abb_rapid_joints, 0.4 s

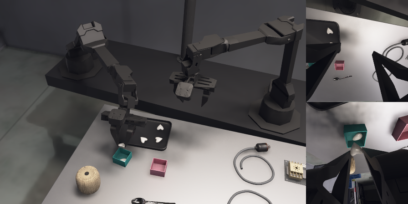R joints 51 47 46 -21 67 47, 506 -20 78, 47 6 -88, -16 99 -2, 24. L joints 50 10 83 -1 91 48, 319 168 176, -4 6 -100, 2 100 6, 66. Camera 1096 321 868, -70 -27 -66, -36 93 0
T_ROB_R: MoveAbsJ [51.4,47.0,45.8,-21.0,67.4,46.8], vmax, fine, tool0;
T_ROB_R: g_MoveTo 23.8;
T_ROB_L: MoveAbsJ [49.6,10.3,82.6,-0.5,91.0,48.3], vmax, fine, tool0;
T_ROB_L: g_MoveTo 66.0;

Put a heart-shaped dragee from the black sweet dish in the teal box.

T_ROB_R: MoveAbsJ [51.3,47.3,48.3,-21.9,63.2,46.2], vmax, fine, tool0;
T_ROB_R: g_MoveTo 22.8;
